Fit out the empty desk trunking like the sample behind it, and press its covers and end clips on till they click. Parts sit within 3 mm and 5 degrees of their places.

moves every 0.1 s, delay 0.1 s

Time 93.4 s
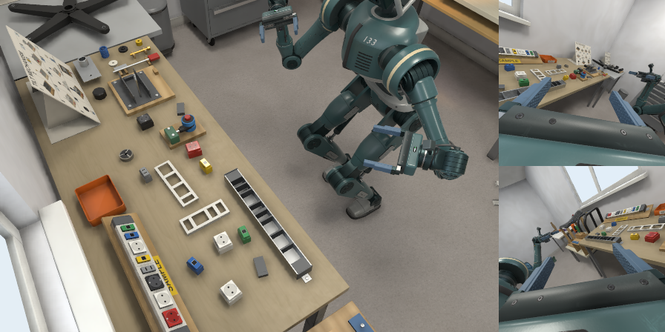C551 R523708567500507400404528502110e541776629 L581711441407507535534485593110e659762465

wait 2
R500500499501500501500
R500500497502500501500
R500499495504500502500e491493508
R499499494505500503500e488489514
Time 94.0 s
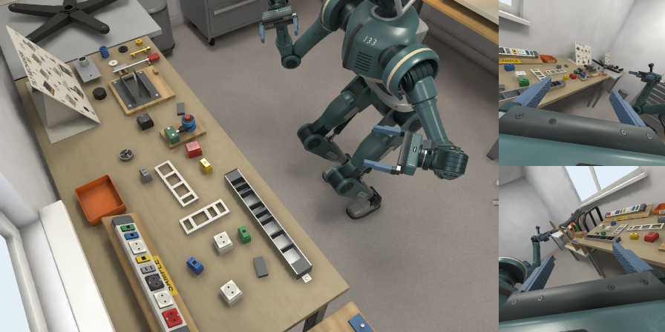C551 R523707565500510400403526503110e539775631 L581711441407507535534485593110e659762465

R499500493507501503500e486486516
R498501492508501504500e484483517
R497502492509502505500e483480519
R495504493511503505500e483476522
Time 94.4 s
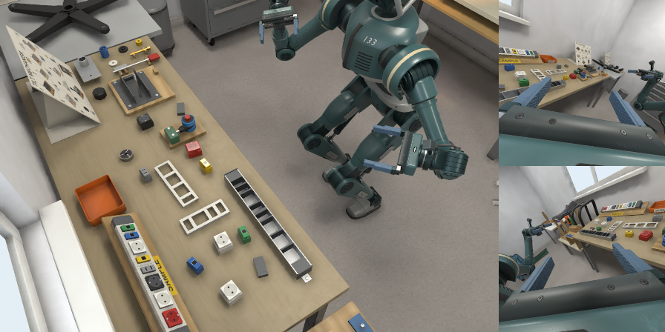C551 R522708562497522402402519507110e532767638 L581711441407507535534485593110e659762465

R493506494512504505500e483472525
R490508495513505505500e484469528
R486511498514507506500e486465531
R481512503514509506500e490462533
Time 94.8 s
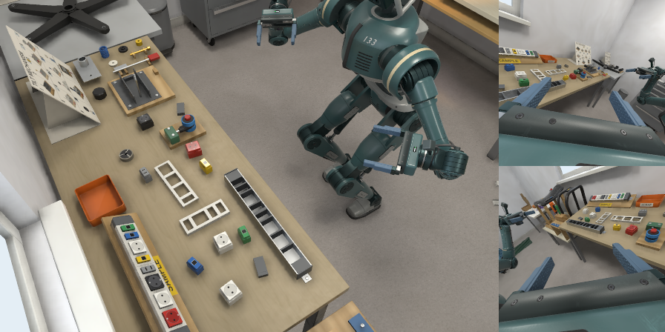C551 R518711560487540409402508518110e525754650 L581711441407507535534485593110e659762465

R477513508514511505500e494460534
R472514514514514505500e499458536
R468514522513516505500e506458538
R464513530512517505500e512459538
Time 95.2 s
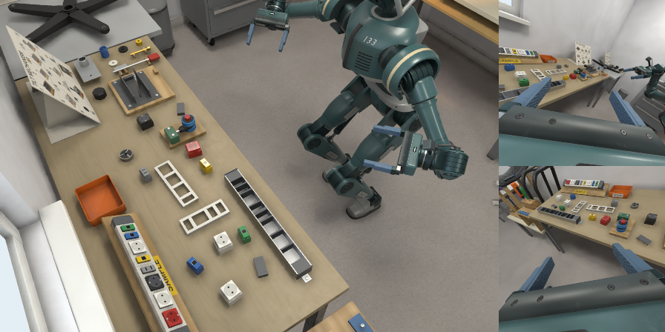C551 R504718567463557426409492540110e524736665 L581711441407507535534485593110e659762465

R462512539511519504500e518460536
R461510547510521504500e524462536
R462509555509523503500e529465535
R464507563507523503500e535471534
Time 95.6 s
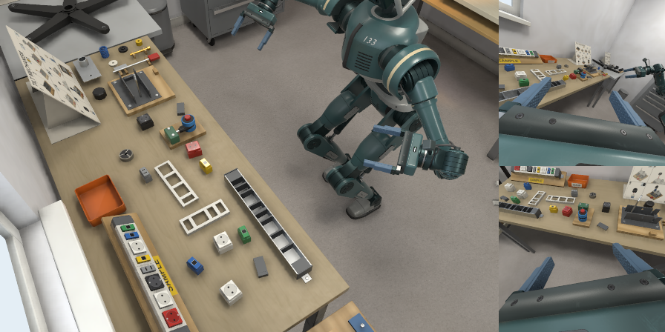C551 R488722585442563448424481562110e534719681 L581711441407507535534485593110e659762465

R468506570504524502500e539478531
R474506575502525502500
R480506577501524502500e545486525
R487507578500523501500e546491521
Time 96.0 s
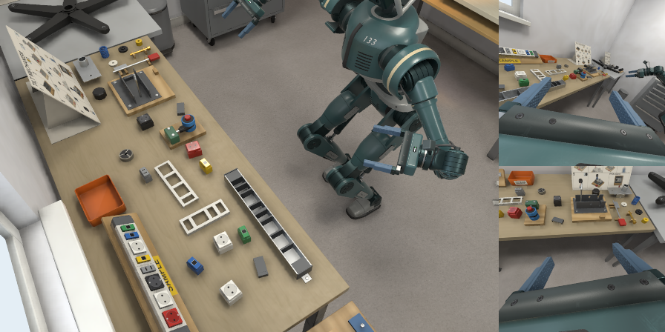C551 R476725617426562475452476584110e553711694 L581711441407507535534485593110e659762465

R494509577497523500500e545499517
R500512574496523500500e545504514
R505516569495521500500e542508510
R510518563494519499500e540511507
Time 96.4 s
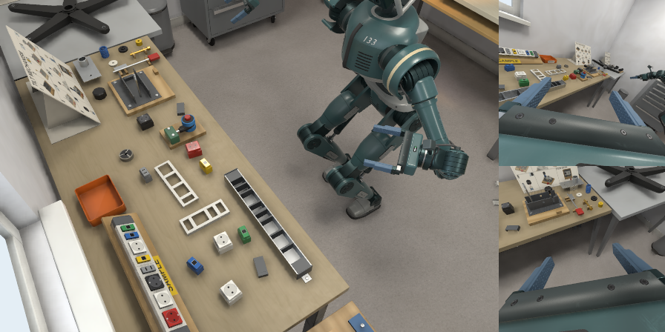C551 R474730649421561497482482597110e573712700 L581711441407507535534485593110e659762465

R513518556494517499500e538513503 Le500501499
R515520548494516499500e533515501
R515520541493514500500e530514499
R515520534494512500500e527513498
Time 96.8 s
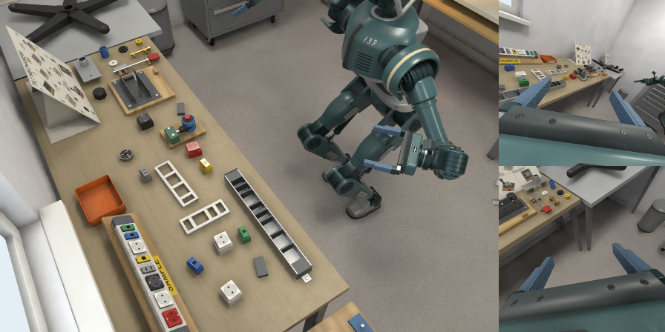C551 R480739671422562509506492600110e588718701 L581711441407507535534485593110e659762465

R514518527495510499500e520513497
R511516520495508499500e515511497
R509513515496506500500e512507497
R507509510498504500500e509505498
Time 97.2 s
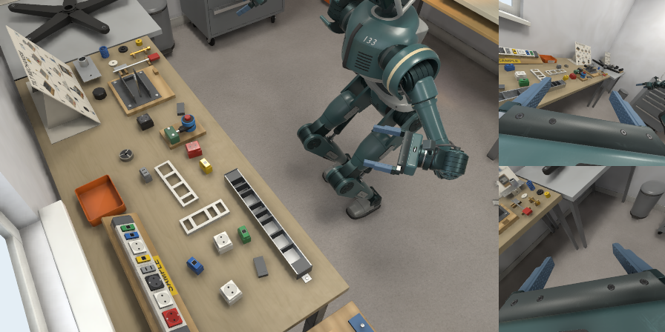C551 R485746682424564515519499598110e596723700 L581711441407507535534485593110e659762465

R504505505
hold
hold
hold
B501501501
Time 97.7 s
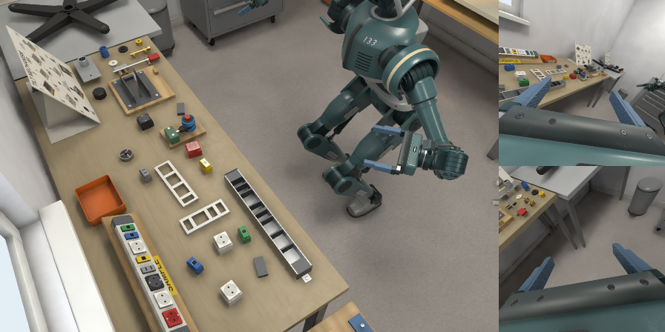C551 R485747682425564515520500598110e597723700 L581711441407507535534485593110e659762465

B504504504
B507508509
B511513514
B515517519
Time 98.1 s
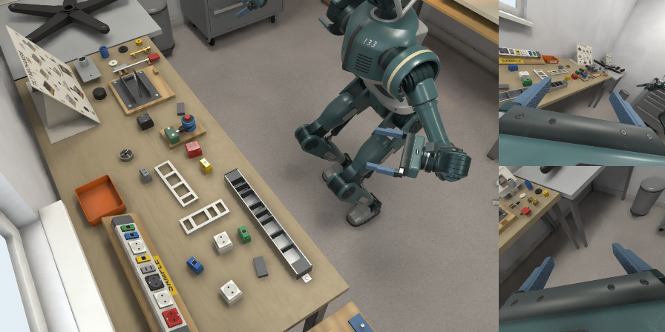C551 R482747675424564513517500599110e593723695 L583711436406507533531485594110e661762462

B518521522
B521524526
B523527529
B525530532
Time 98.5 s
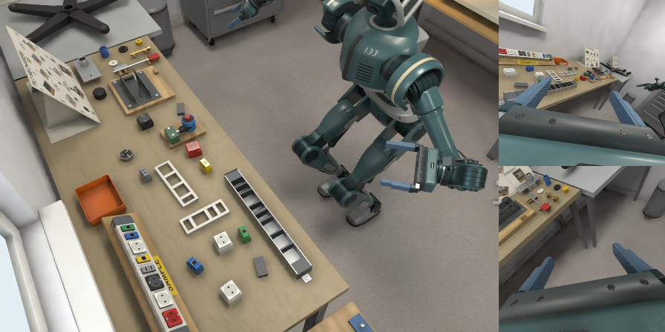C551 R470747651424564508509500600110e580723680 L590711421404507525524485596110e666762452

B528533535
B530535538
B531537540
B531538541
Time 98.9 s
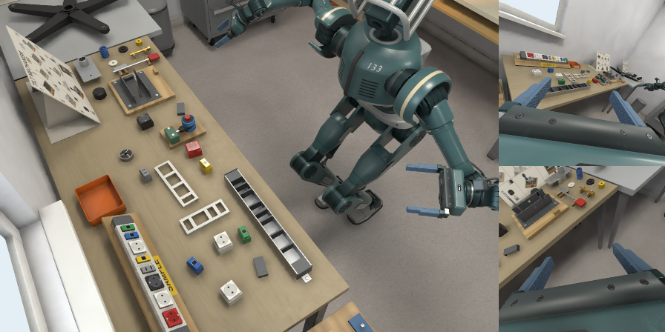C551 R458747614423564499498499600110e563723655 L603711399401507514513485598110e674762439

B532539541
B532539541
B533539542
B532538541
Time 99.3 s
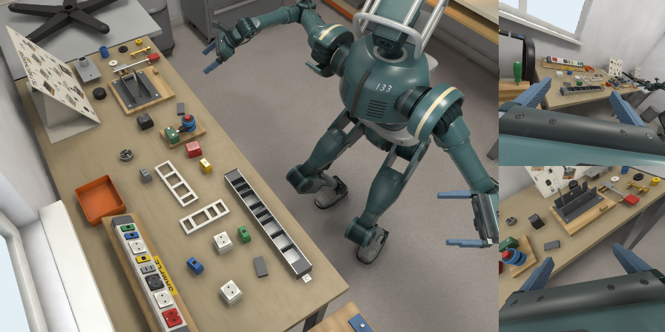C551 R449747572424564489485499599110e548723626 L620711377400507502500485599110e686762425

B531537540
B530536538
B528534536
B526531533
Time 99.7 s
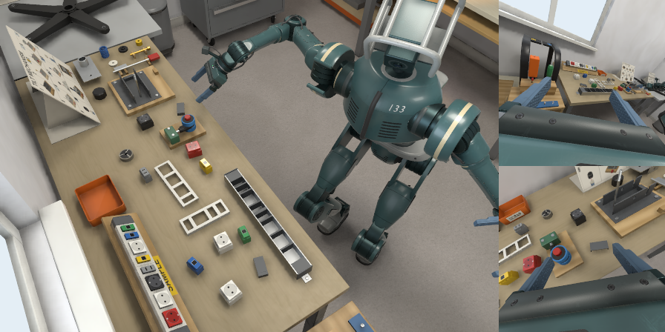C551 R445747531426564480474499597110e537723597 L638711358401507490489485598110e698762414

B523528530
B521525527
B519521524
B516517519
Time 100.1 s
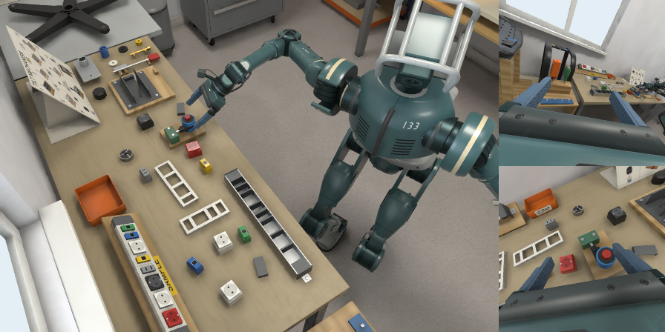C551 R445747503428564474466499594110e532723576 L652711346402507482481485597110e707762407

B512514515
B508510510
B504505506
hold
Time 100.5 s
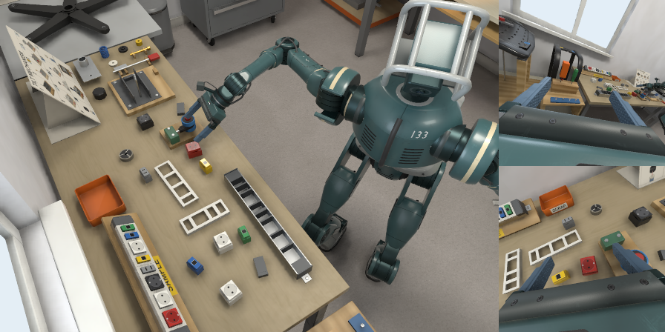C551 R446747491429564472463499593110e530723567 L658711342403507478477485596110e711762405

hold
hold
hold
R500506501500500501460
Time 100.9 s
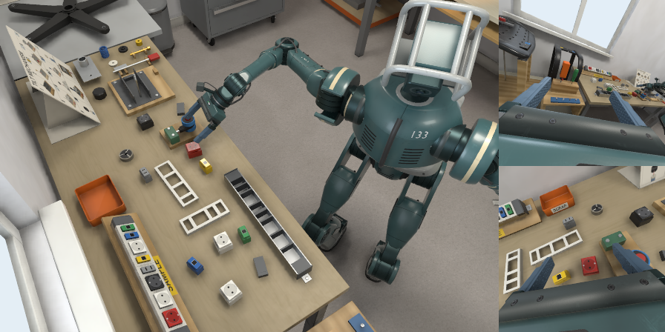C551 R446747491429564472463499593110e530723568 L658711342403507478477485596110e711762405

R499514501499500502460
R498523501499500502460
R498529502499500502464
R497530502498500502500
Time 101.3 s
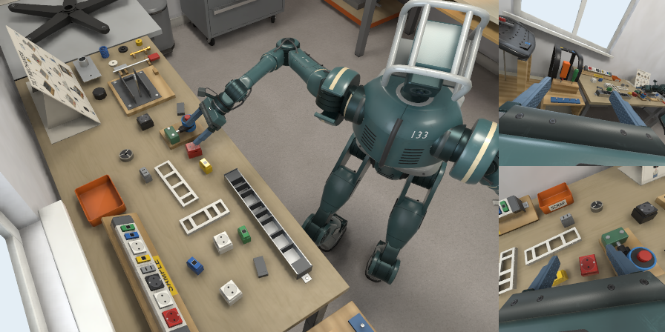C551 R445756492427562471463500593078e532725568 L658711342403507478477485596110e711762405

R496527501499500502500
R497519499
R498511499
hold
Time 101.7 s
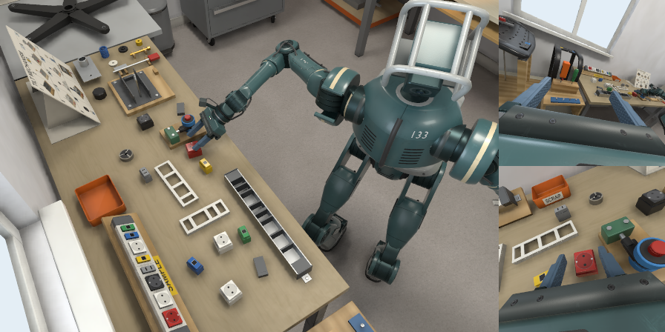C551 R444765492426560470463500593060e532727568 L658711342403507478477485596110e711762405

R500501500
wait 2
R499502499
R498504499499500501490
R497507500
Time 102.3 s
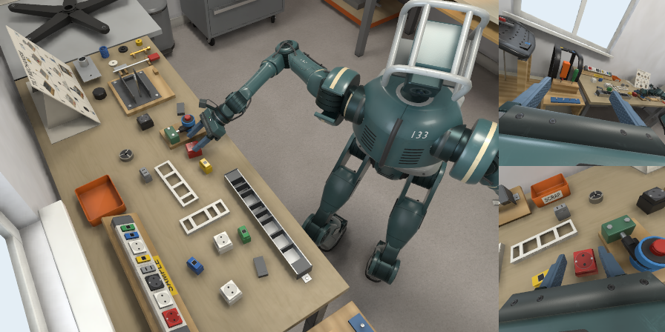C551 R444766492426560470462500593060e532727568 L658711342403507478477485596110e711762405

R498509500
R499508499
R500506500500500500482
R500503500
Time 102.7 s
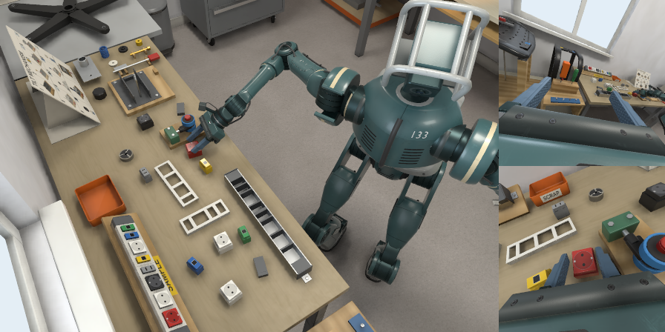C551 R443769491425559470462500593046e531728567 L658711342403507478477485596110e711762405

R500502500
hold
hold
R500501500500500499493
R500499500500500499504
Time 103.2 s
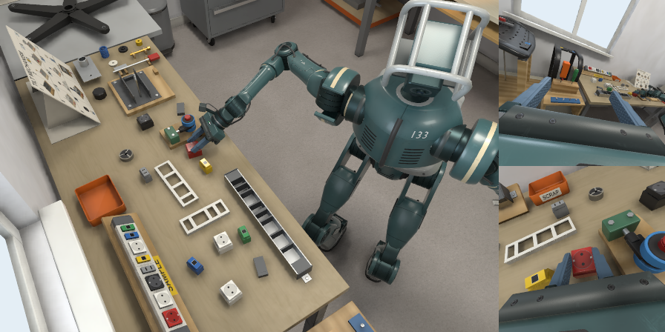C551 R443769491425559470462500593038e531728567 L658711342403507478477485596110e711762405

R502493498500499500500e501500500
R505485494500497500500e501499500
R509477487500494500500
R513473480500491500500
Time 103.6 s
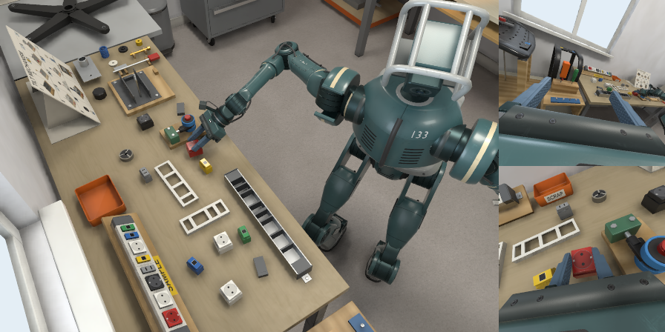C551 R446762488428560465457500590038e532727568 L658711342403507478477485596110e711762405

R519474472500488501500
R524478465500485501500
R527484462500483500500
R529490460500482500500e490495496
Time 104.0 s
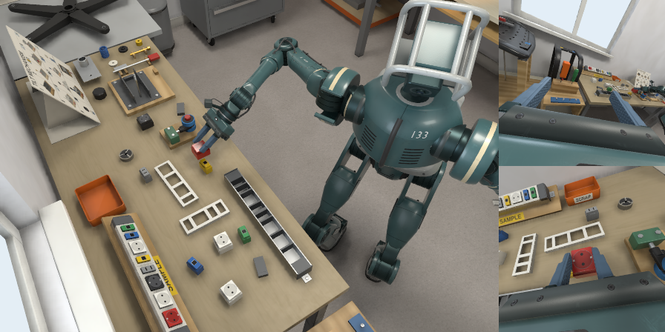C551 R456754475436559452440500580038e529722567 L658711342403507478477485596110e711762405

R529495459500481500500e487498494
R529497460500481500500
R530499460499482500500
R530500460499482500500
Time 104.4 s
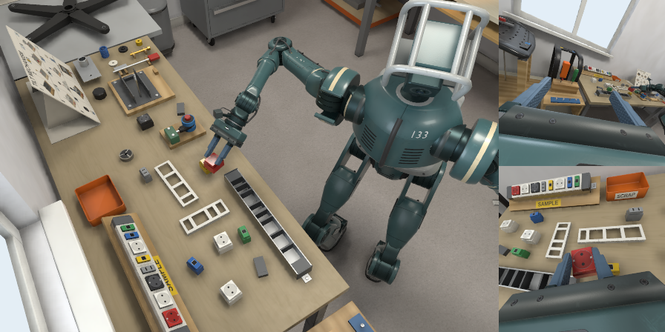C551 R469753457451559436420500560038e523720564 L658711342403507478477485596110e711762405

R531499460500481500500
R531499460500481500500
R531500460500482500500
R530500461500482500500
